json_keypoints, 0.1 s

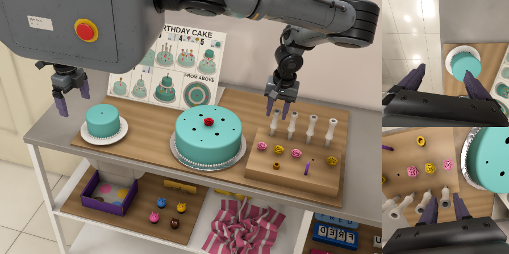R 401 -400 159, 4 4 -100, 2 100 4, 38. L 228 215 185, -1 -4 -100, 98 -22 0, 94. Base. Camera -750 -444 1054, 73 21 -65, 28 -96 1
{"right": {"points": [396.5, -404.6, 278.6, 400.2, -428.9, 157.6, 401.4, -371.0, 159.9]}, "left": {"points": [229.4, 220.0, 305.1, 284.1, 202.2, 185.3, 172.8, 227.0, 185.1]}, "base": [0.0, 0.0, 0.000]}

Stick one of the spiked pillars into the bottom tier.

{"right": {"points": [396.3, -405.0, 278.2, 400.1, -419.8, 157.5, 400.9, -380.8, 159.1]}, "left": {"points": [229.4, 219.9, 305.1, 284.1, 202.1, 185.4, 172.9, 226.9, 185.1]}, "base": [0.1, 0.1, 0.000]}
